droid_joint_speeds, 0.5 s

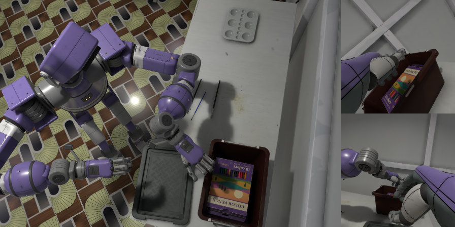R joints 126 65 -100 131 -118 10 -119, 445 -23 232, 10 73 -68, 70 43 57, 29, tips 15 25 124, 21 69 126, 4 69 125, -12 71 122. L joints 102 45 -69 110 29 -86 64, 619 184 176, 36 15 -92, -92 -13 -38, 0, tips 64 -95 80, 23 -80 105, 5 -84 111, -14 -78 106. Torso joints 446. Camera 834 21 1265, -38 17 -91, 60 79 -10

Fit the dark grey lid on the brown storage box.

[0.11, -0.19, -0.83, -0.44, -0.36, -0.78, -0.50, 0.68, 0.000, 0.000, 0.000, 0.000, 0.000, 0.000, 0.000, 0.000, 0.000, 0.000, 0.000, 0.000, -0.07, -0.44, -0.14, -0.01, -0.44, -0.81, 0.64, 1.00, 0.000, 0.000, 0.000, 0.000, 0.000, 0.000, 0.000, 0.000, 0.000, 0.000, 0.000, 0.000, 0.001]
